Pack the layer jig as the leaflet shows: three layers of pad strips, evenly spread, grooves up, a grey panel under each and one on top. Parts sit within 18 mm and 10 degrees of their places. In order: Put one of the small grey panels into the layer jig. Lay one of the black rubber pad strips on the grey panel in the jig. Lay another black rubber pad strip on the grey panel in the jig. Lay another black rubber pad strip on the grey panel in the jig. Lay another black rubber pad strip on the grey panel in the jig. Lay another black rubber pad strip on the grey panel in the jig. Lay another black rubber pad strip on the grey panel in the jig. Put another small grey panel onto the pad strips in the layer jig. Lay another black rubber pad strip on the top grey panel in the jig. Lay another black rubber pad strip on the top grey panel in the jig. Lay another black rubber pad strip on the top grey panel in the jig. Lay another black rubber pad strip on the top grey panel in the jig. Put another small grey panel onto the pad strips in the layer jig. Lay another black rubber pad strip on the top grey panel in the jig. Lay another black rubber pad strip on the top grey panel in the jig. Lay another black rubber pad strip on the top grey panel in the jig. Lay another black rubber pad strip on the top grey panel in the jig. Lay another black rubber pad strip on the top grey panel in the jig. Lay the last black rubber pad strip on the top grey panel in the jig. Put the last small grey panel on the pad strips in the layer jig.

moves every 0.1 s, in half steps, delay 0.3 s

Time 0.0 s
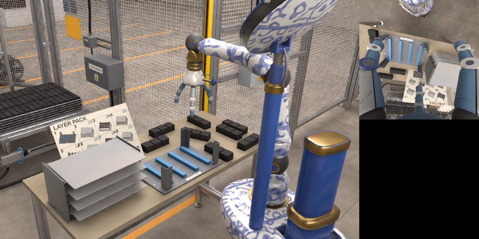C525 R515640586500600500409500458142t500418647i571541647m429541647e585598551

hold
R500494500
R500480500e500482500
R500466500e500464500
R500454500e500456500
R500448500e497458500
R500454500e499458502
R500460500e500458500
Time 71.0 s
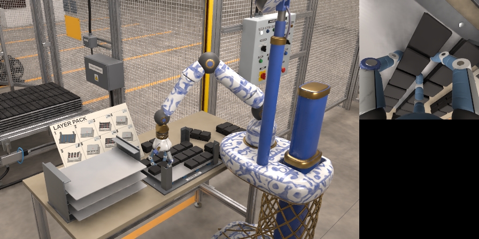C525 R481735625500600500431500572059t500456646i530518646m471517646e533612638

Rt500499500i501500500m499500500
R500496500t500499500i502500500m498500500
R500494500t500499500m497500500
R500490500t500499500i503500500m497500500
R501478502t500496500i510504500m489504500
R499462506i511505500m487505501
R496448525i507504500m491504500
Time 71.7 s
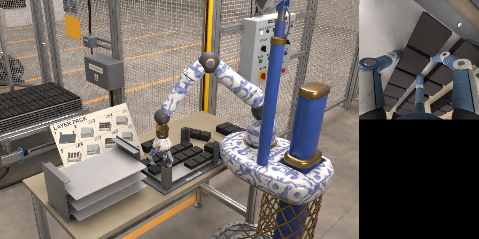C525 R481735625500600500431500573065t500452647i532520646m470519646e533611638

R491442549t500501500i502501500m497502500
R485452578t500503500m501500500
R479468600502502499500t500504500
R476484612
R475494618
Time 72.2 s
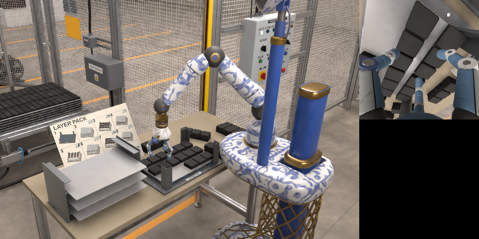C525 R480722633500600500431500572082t500449647i541524646m458524646e539606642

R474502621
R476506619
R478510615501502502500e494540559
R479512610
R481514593
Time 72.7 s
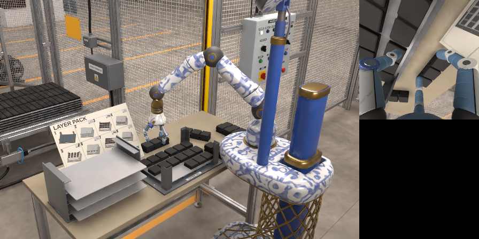C525 R473720664500600500432501573078t500453647i541524646m460523646e539609656

R485518571
R490522544
R495524521
R499514506
R500504500
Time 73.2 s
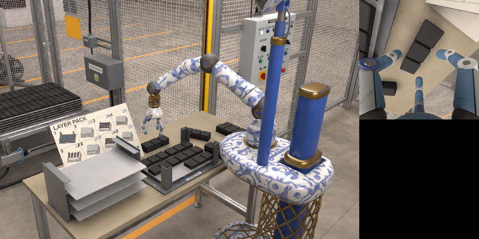C525 R468724689500600500432500574078t500453647i541524646m460524646e537621669

hold
hold
R498518501t500495500i505503500m495503500
R496534501500502500500t500493500i506503500m494504500
R496542501i505503500
R498544501
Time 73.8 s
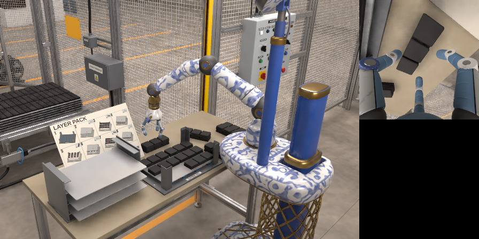C525 R468726690500600500432500574078t500453647i541524646m460523646e536624670

R498536501500500500500
R500524500m499500500
R502512499
R502504499
hold
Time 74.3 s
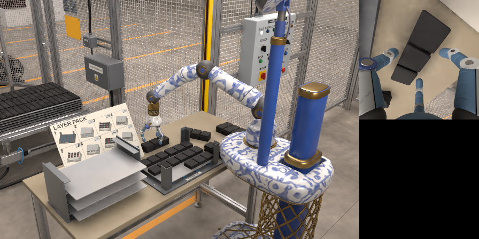C525 R467737691500600500433500574091t500446647i546527646m454527646e532631671

hold
Rt500502500i497499500m503498500
Rt500508500i492496500m507496500
Rt500511500i489494500m511494500
Rt500511500i490494500m510494500
Rt500499500i490494500m510494500
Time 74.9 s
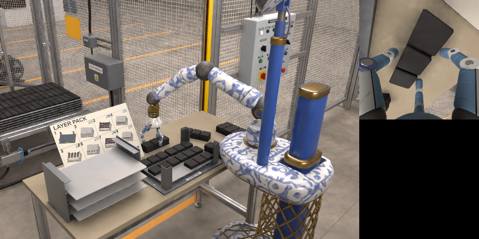C525 R467739691500600500433500574091t500446647i546527646m454527646e532631671

Rt500502499i498498499m503498499
Rt500509498i494495498m507495498
Rt500517497i490493497m510493497
R500496500t500516497i488491497m511491497
R500476500t500517496i486489496m513489496
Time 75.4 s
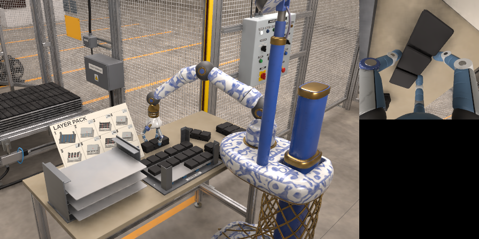C525 R467739691500600500433500574068t500453647i534520647m466521647e532631671

R500450500t500517496i488487496m510489497
R500420500t500516497i492488497m507490498
R500400500i494488498m506489498
R500396500
R502404499i495488497m505488497
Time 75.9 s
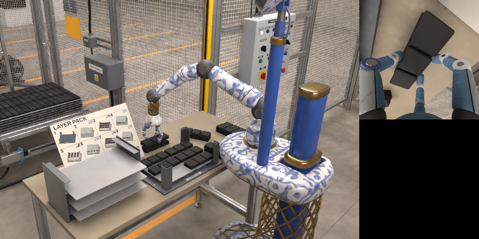C525 R467733691500600500433500574058t500457646i528519645m472519645e533628671

R505422489
R510444473
R518474450
R527498428i496488497m504489497
R534514408
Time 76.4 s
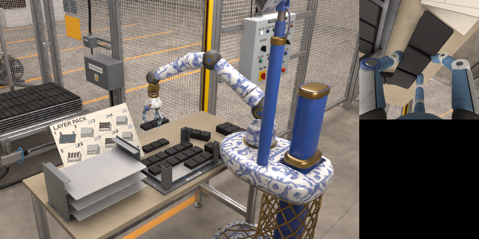C525 R467708690500600500433500574058t500456647i528518646m472518646e540616667

R540522396i497488497m503489497e518464464
R541526390500498500500i490493496m510493496
R540526389
R541524388
R543524389i492490496m507491497
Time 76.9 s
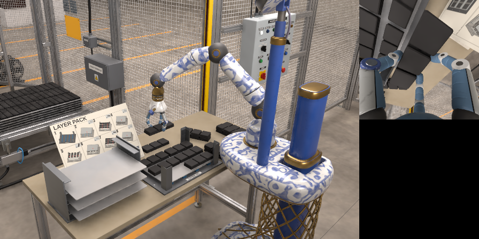C525 R475708669500600500433499574058t500456647i528517645m472517645e545605658

R543526389
R541526390
R539524394i493488497m506491498
R537524401
R530528419
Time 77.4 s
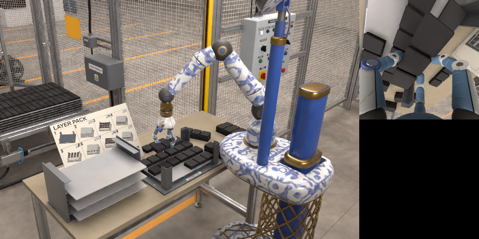C525 R486715638499600501432499574055t500457647i526520645m475518644e547599644

R523530441
R514530468
R505528486i493487496m505490497
R500516497
R500504500
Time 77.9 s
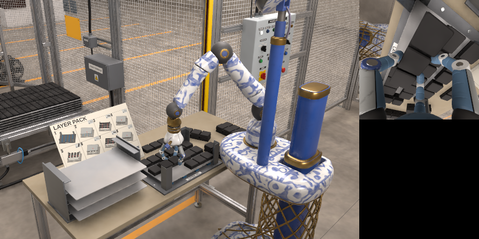C525 R495723614500600501432499574055t500457647i526519645m475518645e545599632

hold
hold
R494510495499496498500
R490520490i494487497m504491498
R492528493497496500500
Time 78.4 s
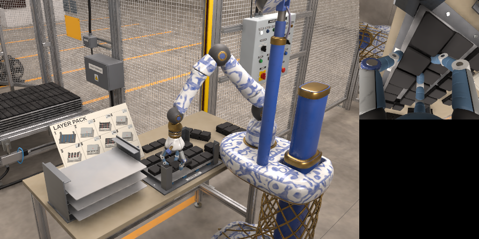C525 R496727612500600501432499574055t500457647i526519645m475518645e543601631

R498532497
R497528500
R500520500
R500510500m503490498
hold
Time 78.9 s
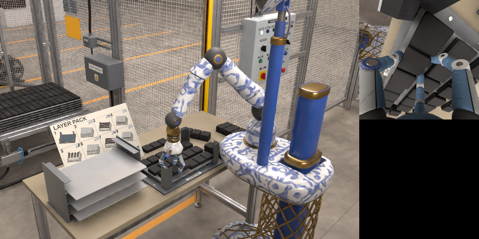C525 R495733611501600499430501572055t500457647i527519645m475518645e539605631

hold
R500498500t500513498i495490498m503495499
Rt500504499i499497499m501498499
R500496500t500499500i501500500m499500500
R500494500t500499500i501500500m499500500
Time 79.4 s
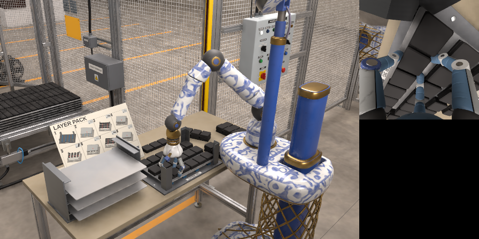C525 R494736611500600499430501572055t500456647i527518645m475518645e537607630

R502494499t500499500i502501500m498501500
R503492500t500499500i502501500m497501500
R500482500t500496500i508503501m492503501
R498470501t500495499i513504500m486505501
R500450500i511503500m488504501
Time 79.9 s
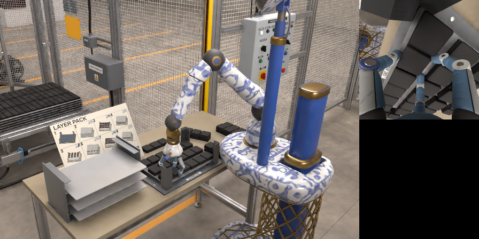C525 R494735611500600499430501572060t500453647i528520645m474519645e538606630

R500432500t500501500i506501501m493502501e537466513
R500420500t500503501i502500501e542464514
R501416502t500505500e547464510
R500424500e542470506
R500438500t500502500
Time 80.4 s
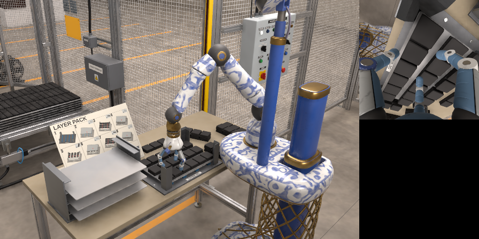C525 R494724611500600499430501572081t500448646i540524646m460524646e544600632

R500456500
R500470500502500499500
R500484500
hold
hold
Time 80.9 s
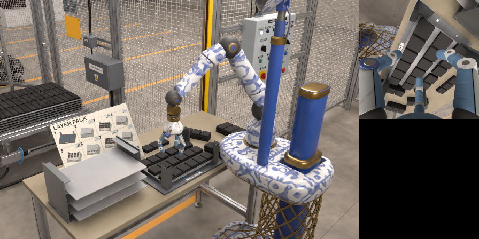C525 R495705611500600499430501572078t500453647i541524647m460524647e555592634

hold
hold
B499502500
B496504500
B494505500
B493507500
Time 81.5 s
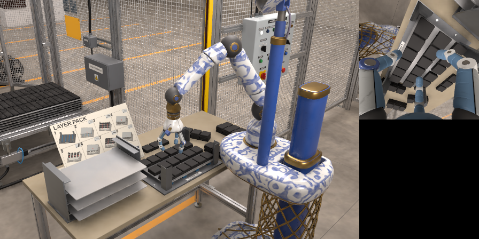C525 R495703611500600500430500572078t500453647i541524647m460524647e555592633

B491509500
B489511500
B487513500
B486515500
B484516500
